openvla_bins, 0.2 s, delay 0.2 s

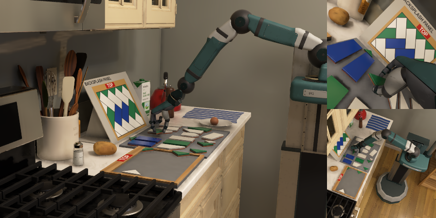R -20 91 2004, -3 98 21, -95 -9 30, 16, tips 15 25 124, 15 69 125, 6 44 66. Base. Camera 540, 3 -98 -20

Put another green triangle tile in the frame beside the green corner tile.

135 125 114 128 126 127 3 128 128 128 128 128 128 128 128 128 128 128 128
